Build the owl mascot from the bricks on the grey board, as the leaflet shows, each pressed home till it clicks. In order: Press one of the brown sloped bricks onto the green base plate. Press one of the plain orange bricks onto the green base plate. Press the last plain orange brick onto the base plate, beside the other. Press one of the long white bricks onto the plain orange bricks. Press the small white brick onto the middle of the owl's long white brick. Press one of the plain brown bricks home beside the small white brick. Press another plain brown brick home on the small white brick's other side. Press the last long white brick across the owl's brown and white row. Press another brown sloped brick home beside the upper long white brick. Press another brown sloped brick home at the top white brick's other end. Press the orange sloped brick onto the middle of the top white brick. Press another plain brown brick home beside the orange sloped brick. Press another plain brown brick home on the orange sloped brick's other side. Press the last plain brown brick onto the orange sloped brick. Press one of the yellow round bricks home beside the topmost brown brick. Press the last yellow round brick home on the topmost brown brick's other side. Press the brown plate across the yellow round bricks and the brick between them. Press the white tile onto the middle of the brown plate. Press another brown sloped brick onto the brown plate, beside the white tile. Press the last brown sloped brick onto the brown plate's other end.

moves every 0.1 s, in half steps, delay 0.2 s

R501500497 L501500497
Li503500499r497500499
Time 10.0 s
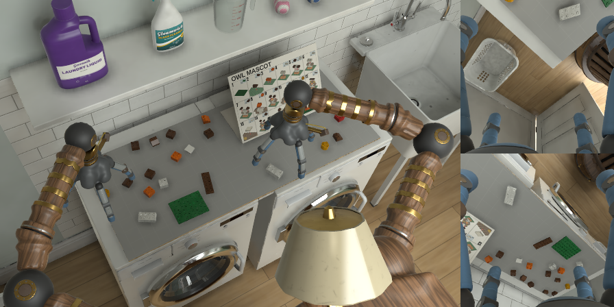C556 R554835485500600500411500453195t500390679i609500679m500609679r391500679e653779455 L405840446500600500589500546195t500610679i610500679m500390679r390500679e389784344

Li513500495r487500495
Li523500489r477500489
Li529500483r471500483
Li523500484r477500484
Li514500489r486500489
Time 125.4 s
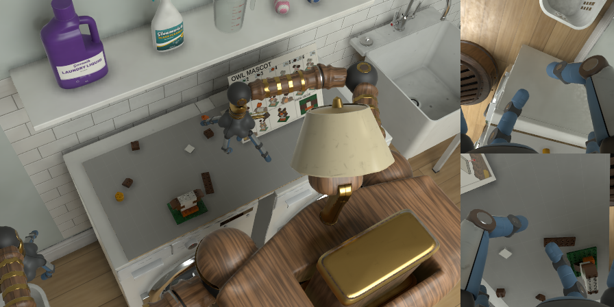C556 R511882522501600499447500415043t500468679i646500658m500532679r354500658e611802534 L353887391500600500401500486044t500532678i646500657m500468679r354500657e408803304

R401552552501482504500e401532489
R401548556503478503500e399528483
R401540563503476503500e398524477
R417532580503470503500e411518475
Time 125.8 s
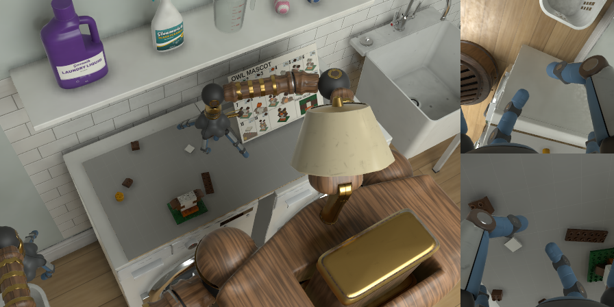C556 R489895532501600498459499409043t500468679i646500658m500532679r354500658e589809532 L353887391500600500401500486044t500532678i646500657m500468679r354500657e409803304

R443524599504464505500e429518477
R482510611504456505500e460510486
R519502614503448503500e487504494
R545498603503442503500e509500503
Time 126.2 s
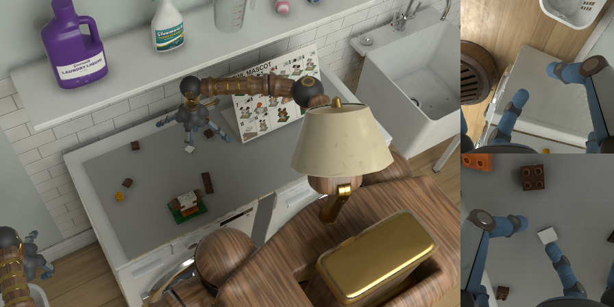C556 R474901551501600498483498401043t500468679i646500658m500532679r354500658e572813527 L353887391500600500401500486044t500532678i646500657m500468679r354500657e409803304

R555498581503442503500e528496509
R551498557503452503500
R537498534503466501500
R520498516500482500500
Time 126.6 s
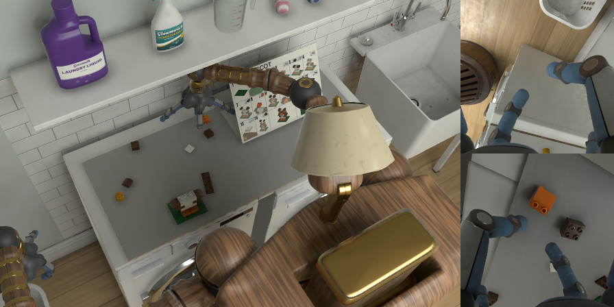C556 R483901571500600499525499403043t500468679i646500658m500532679r354500658e577813528 L353887391500600500401500486044t500532678i646500657m500468679r354500657e409803304

hold
hold
hold
R503520501503506501500
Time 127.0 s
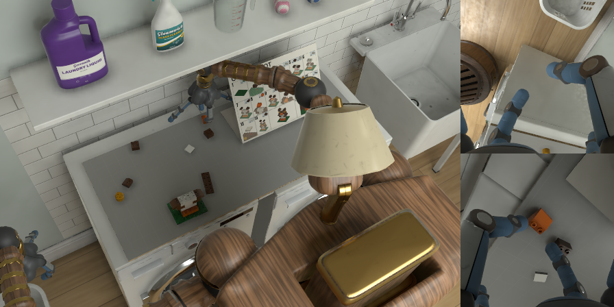C556 R486901574500600499537499407043t500468679i646500658m500532679r354500658e578813529 L353887391500600500401500486044t500532678i646500657m500468679r354500657e409803304

R504538501503510501500t500503500m500497500
R504538501500506500500t500505500m500495500
R502526499t500505500
R502514499t500505500m500495500
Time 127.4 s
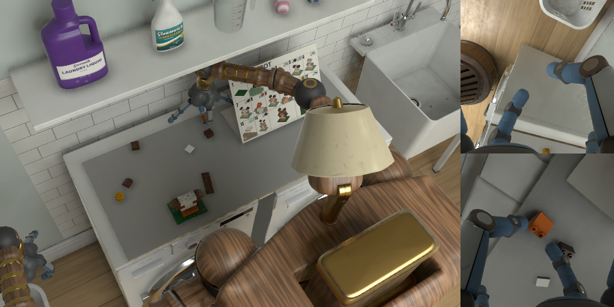C556 R486906574500600500532500405041t500470679i646500658m500531679r354500658e577817528 L353887391500600500401500486044t500532678i646500657m500468679r354500657e409803304

R502506499t500505500m500495500
Rt500505500m500495500
Rt500505500m500495500
Rt500508496i497500502m500488494r503500502
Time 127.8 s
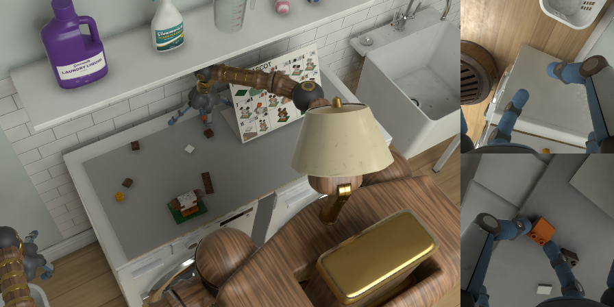C556 R486909574500600499532499405029t500476679i646500658m500525679r354500658e577818528 L353887391500600500401500486044t500532678i646500657m500468679r354500657e409803304

Rt500517490i493500506m500476485r507500506
Rt500523484i492500506m500466476r508500506
R504496499i492500506m500468478r508500506
R504472499t500523486i492500506m500467479r508500506e499480503
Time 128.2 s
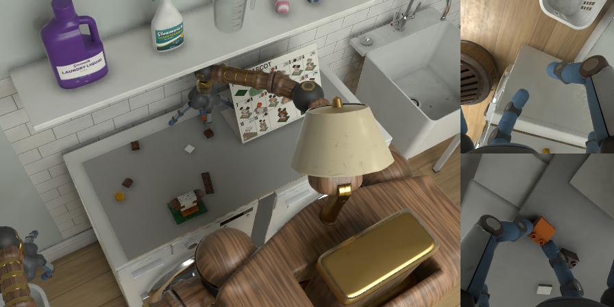C556 R486909574500600499532499405025t500478678i640500662m500523678r360500662e577818528 L353887391500600500401500486044t500532678i646500657m500468679r354500657e409803304

R497448492500504500500i492500505r508500505e499466504
R473454463500520500500i492500505r508500505e485474499
R447480425500536500500i492500505r508500505e472488492
R433490402500542500500i492500505r508500505e460494488
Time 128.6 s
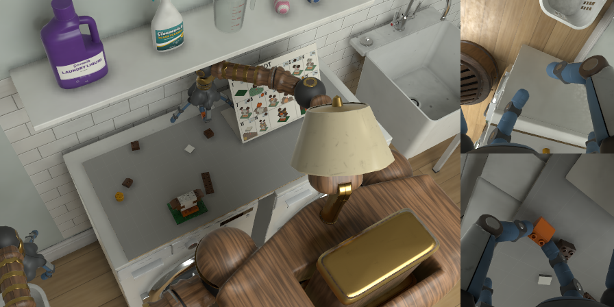C556 R484901571500600500526500403025t500478678i631500669m500523678r370500669e577813528 L353887391500600500401500486044t500532678i646500657m500468679r354500657e409803304

R433494396500542500500i492500505r508500505e457498485
R440492391498538501500i491500504r509500504e457498485
R449492386498532501500i492500504r508500504e466496486
R455486384498526501500e464492487
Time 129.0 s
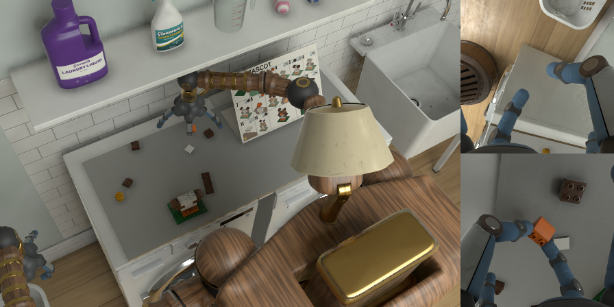C556 R469899549500600500495500400025t500478678i621500674m500523678r379500674e569812526 L353887391500600500401500486044t500532678i646500657m500468679r354500657e409803304

R459484383498522501500e461490486
R458482381498520501500
R458482381498520501500
R457480384500516500500
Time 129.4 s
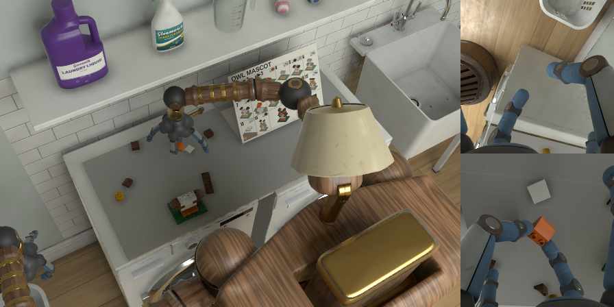C556 R458896524500600500477500403025t500478678i616500677m500523678r384500677e562810523 L353887391500600500401500486044t500532678i646500657m500468679r354500657e409803304

R456474386500508500500e439486468
R454466389498500501500e435478465
R456462388498494501500e437478462
R456464388498500501500e440486459
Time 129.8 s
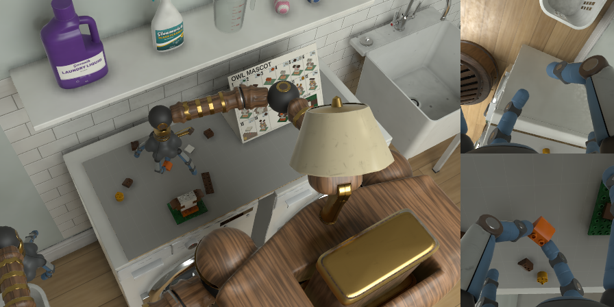C556 R448890499500600500470500405025t500478678i616500677m500523678r384500677e550807517 L353887391500600500401500486044t500532678i646500657m500468679r354500657e409802304

R456466386498514501500e438486453
R454474387500530500500e433492444
R451482386500542500500e428494438
R449494386498556501500e426500430
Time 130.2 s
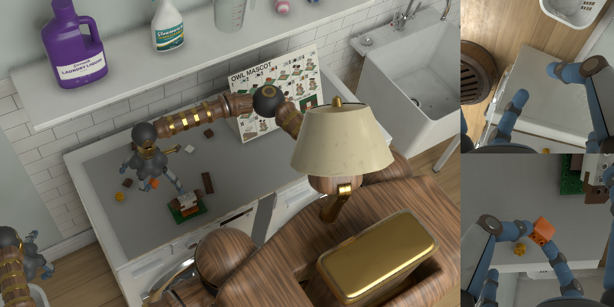C556 R437882474500600500460500408025t500478678i616500677m500523678r384500677e536804507 L353887391500600500401500486044t500532678i646500657m500468679r354500657e409802304

R448500389500568500500e433504425
R456500399501564502500e440498429
R468508412501554502500e449504437
R478504434499540503500
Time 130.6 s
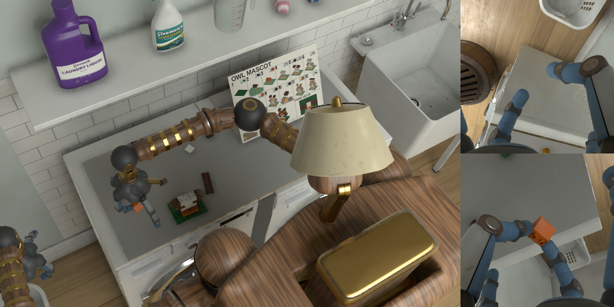C556 R426882450500600500423500436025t500478678i616500677m500523678r384500677e521804492 L353887391500600500401500486044t500532678i646500658m500468679r354500657e409803304

R488504451499526503500
R496502476501514502500
hold
hold
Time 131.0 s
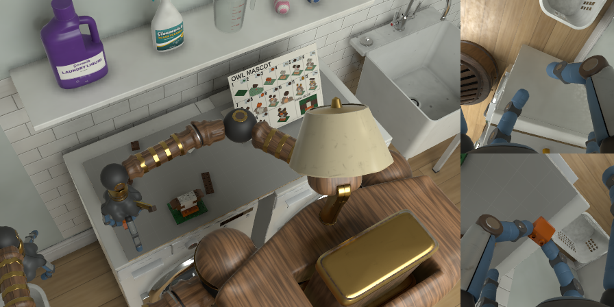C556 R422882440500600500411500455025t500478678i616500677m500523678r384500677e516804484 L353887391500600500401500486044t500532678i646500658m500468679r354500657e409803304

R502500499498498501500
R502500499
hold
hold
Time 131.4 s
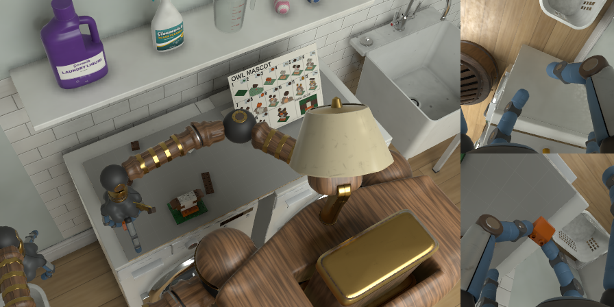C556 R421882440499600500411499454025t500478678i616500677m500523678r384500677e516804484 L353887391500600500401500486044t500532678i646500658m500468679r354500657e409803304

B500493500
B500481500
B500468501
L509492503501500502500 B500456501
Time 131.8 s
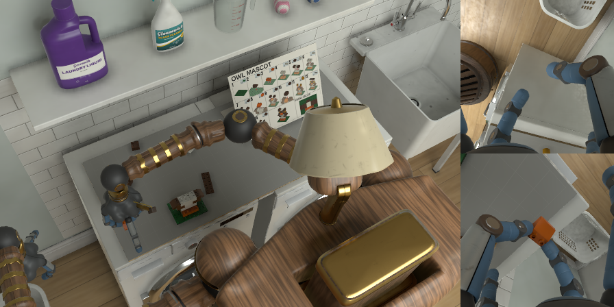C556 R424883441500600500411500454025t500478678i616500677m500523678r384500677e519804486 L355888392501600500401501486044t500532678i646500658m500468679r354500657e412803305

B499447501
B499441501
B500439500
B500439500
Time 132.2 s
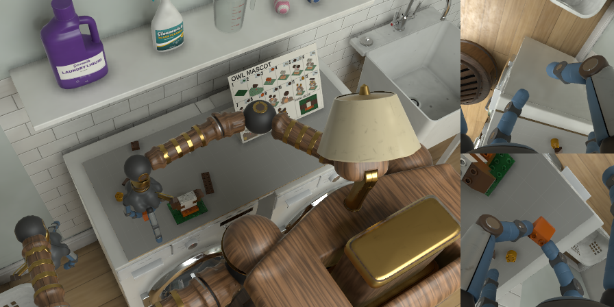C556 R444882452499600500411499454025t500478678i616500677m500523678r384500677e538804497 L375887402500600500401500486044t500532678i646500658m500468679r354500657e431803315

B500442501
B500449501
B499458500
B499469500
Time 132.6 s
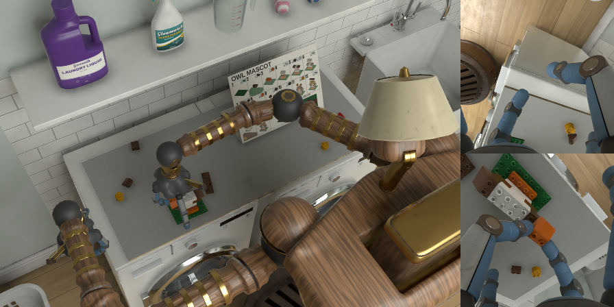C556 R466882464499600500411499454025t500478678i616500677m500523678r384500677e560805509 L397887414500600500401500486044t500532678i646500658m500468679r354500657e453803327

B500482500
hold
hold
hold
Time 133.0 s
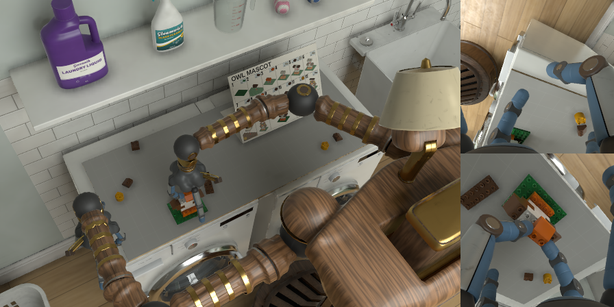C556 R473882468499600500411499454025t500478678i616500677m500523678r384500677e567805513 L405887419500600500401500486044t500532678i646500658m500468679r354500657e461803332

hold
hold
hold
hold
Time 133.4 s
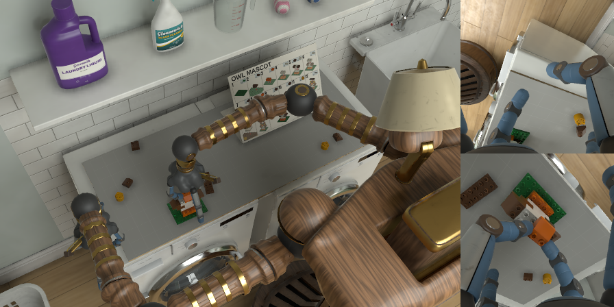C556 R473882468499600500411499454025t500478678i616500677m500523678r384500677e567804513 L404887419500600500401500486044t500532678i646500658m500468679r354500657e461803332

hold
hold
hold
R504510501
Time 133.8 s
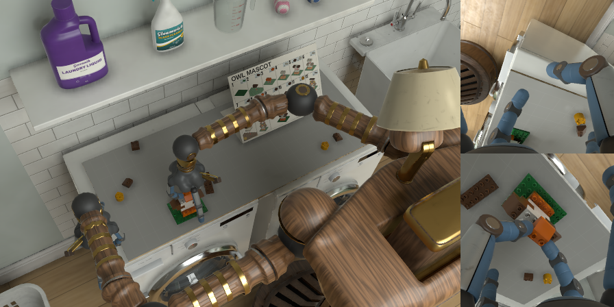C556 R473882468499600500411499454025t500478678i616500677m500523678r384500677e567805513 L404887419500600500401500486044t500532678i646500658m500468679r354500657e461803332

R506520500502500499500
R504516499
hold
R504500499
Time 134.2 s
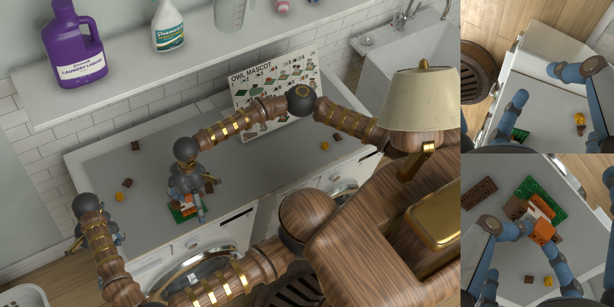C556 R473885468500600500411500454025t500478678i616500677m500523678r384500677e567806513 L404887419500600500401500486044t500532678i646500658m500468679r354500657e461803332

hold
hold
R504506499
R504512499498500501500
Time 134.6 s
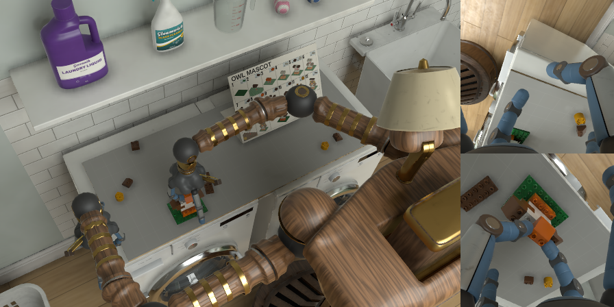C556 R473885468500600501411500454025t500478678i616500677m500523678r384500677e567806513 L404887419500600500401500486044t500532678i646500658m500468679r354500657e461803332

R504512499
R504508499
R504508499
R504510499
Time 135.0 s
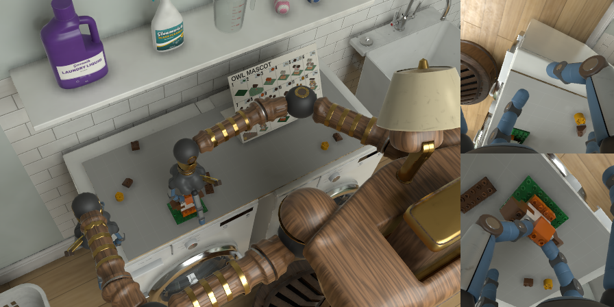C556 R473887468500600500411500454025t500478678i616500677m500523678r384500677e568807513 L404887419500600500401500486044t500532678i646500658m500468679r354500657e461803332

R504514499
R504518499
R504514499
R504514501
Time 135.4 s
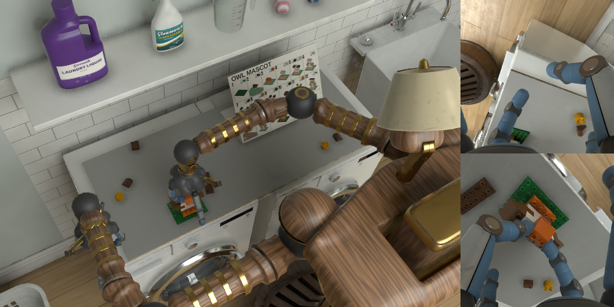C556 R474889468499600500411499454024t500478678i616500677m500523678r384500677e568808513 L404887419500600500401500486044t500532678i646500658m500468679r354500657e461803332

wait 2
R504508501t500512494m500482491
R504502501t500500501m500499500
R504500501t500499500m500501500
Rt500499500m500501500
R504498499t500498499m500501499
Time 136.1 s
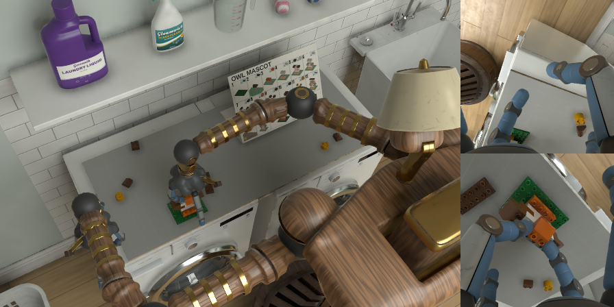C556 R474888468500600500411499454028t500477679i616500677m500525679r384500677e568808513 L404887419500600500401500486044t500532678i646500658m500468679r354500657e461803332

R504490499t500497499m500502499
R507470502t500493500i512500494m500506500r488500494e501476504
R516450509i517500491m500506500r483500491
R547448535497506499500t500495501i517500490r483500490
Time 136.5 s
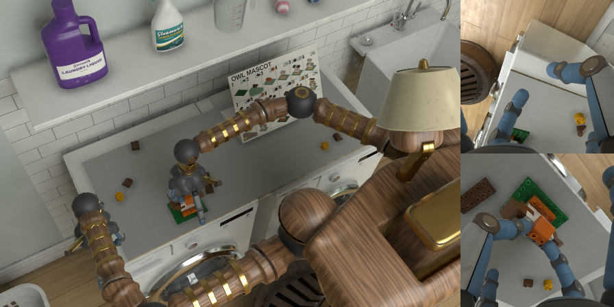C556 R474885468500600500411499454034t500473678i618500676m500527678r382500676e568806514 L404887419500600500401500486044t500532678i646500658m500468679r354500657e461803332

R582458561495508497500i516500489r484500489e563482582
R601468576495506497500i514500489r486500489e580484593
R607476574494502496500i511500491r489500491e587486589
R610490571494496496500e591496581
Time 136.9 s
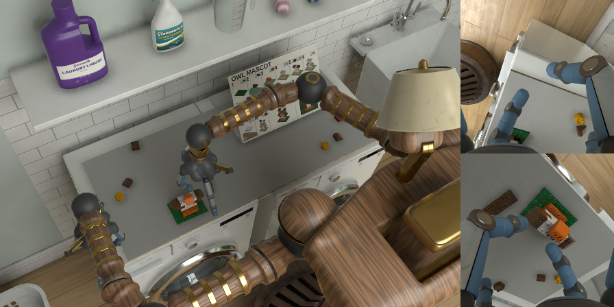C556 R489876479500600498410499457044t500469679i639500663m500532678r361500663e581801530 L404887419500600500401500486044t500532678i646500658m500468679r354500657e461803332

R611500568494492496500e598502577
R613506567496490495500r498500499e599508568 Le499500503
R615508567496490495500i501500499e603508562
R613508567496492495500e607506555
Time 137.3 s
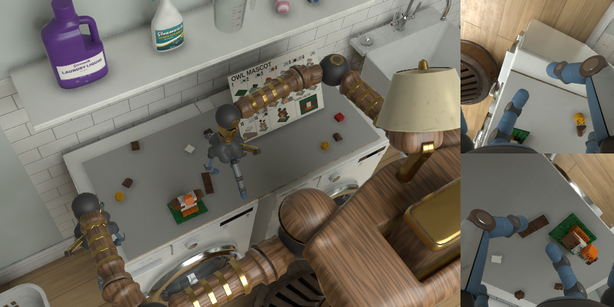C556 R512874494501600495412499453044t500468679i645500658m500532678r354500658e603801547 L404887419500600500401500486044t500532678i646500658m500468679r354500657e461803332

R614510569496492495500e606508547
R612508570496488495500e611504541
R613512572496486495500e610506533
R609510573497484497500e612504526
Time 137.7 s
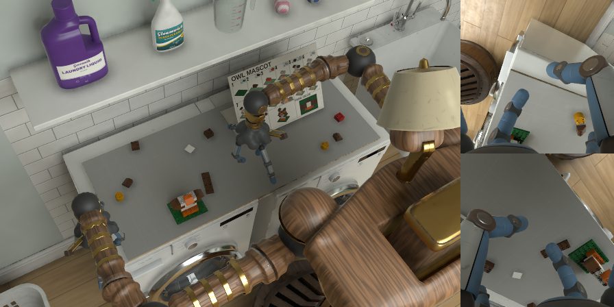C556 R537876508503600492415499447044t500468679i646500657m500532678r354500657e629803558 L404887419500600500401500486044t500532678i646500658m500468679r354500657e461803332

R609512573497480497500e616506520
R610512575499480496500e609502512
R610510575499480496500e609496506
R607510574499478496500e609498499
